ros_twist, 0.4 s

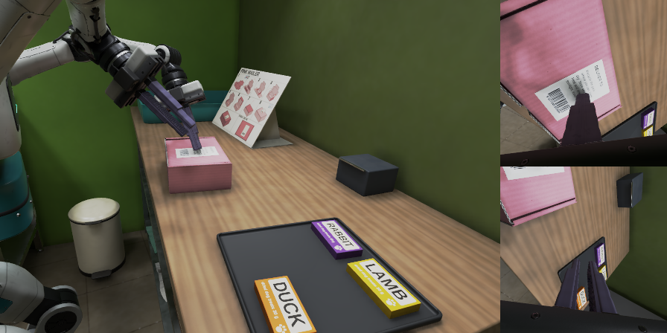R 432 -218 194, 52 -53 -67, 47 -47 74, 14. L 530 -74 95, 9 -49 -87, 81 -47 35, 0. Base. Camera 168 -803 358, 56 74 -37, 81 -59 5

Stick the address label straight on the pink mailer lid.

right_twist: {linear: {x: 0.000, y: 0.001, z: -0.001}, angular: {x: 0.01, y: 0.00, z: 0.00}}
right_gripper: {position: 0.014}
left_twist: {linear: {x: -0.089, y: 0.032, z: -0.016}, angular: {x: 0.00, y: 0.00, z: 0.00}}
left_gripper: {position: 0.000}
cmd_vel: {linear: {x: 0.000, y: 0.000}, angular: {z: 0.000}}
